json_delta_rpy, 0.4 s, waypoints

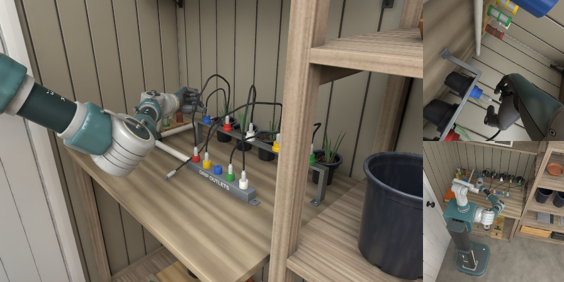R 733 55 152, 89 -41 -21, 42 91 1, 17, tips 18 24 108, 17 69 107, 7 43 71, -10 41 64, -21 39 58. Base. Camera 112 -748 480, 57 71 -41, 78 -63 -2

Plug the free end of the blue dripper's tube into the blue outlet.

{"arm": {"position": {"x": -71.5, "y": 27.1, "z": 14.9}, "rotation": {"roll": 5.5, "pitch": 11.3, "yaw": 5.4}, "grip": 0.16, "thumb": {"thumb_x": -0.4, "thumb_y": 1.4, "thumb_z": -1.8}, "index": {"index_x": -0.3, "index_y": -1.4, "index_z": 0.0}, "middle": {"middle_x": 0.0, "middle_y": 0.1, "middle_z": 3.7}, "ring": {"ring_x": 0.0, "ring_y": 0.1, "ring_z": 2.0}, "little": {"little_x": 0.1, "little_y": 0.1, "little_z": 1.1}}}
